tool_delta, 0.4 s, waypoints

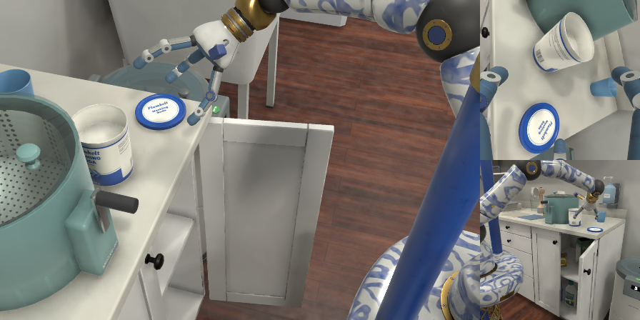R -125 632 768, -75 57 -33, -60 -38 71, 137, tips 0 -77 147, 66 38 147, -66 38 147. Camera 1654, 0 73 68, 100 -1 0

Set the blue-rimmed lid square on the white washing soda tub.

R440551533486487509501t500500500i501500501m499500501
